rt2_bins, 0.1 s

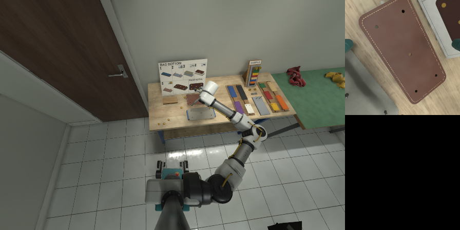R 694 -248 930, 36 -3 -93, 54 -81 23, 168, tips 0 -90 200, 79 46 200, -78 45 200. Base. Camera 124 -8 1782, 44 1 -90, 1 -100 0

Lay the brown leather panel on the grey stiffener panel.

0 132 128 120 128 140 128 9 128 128 128 128 128 128 128 128 128 128 128 128
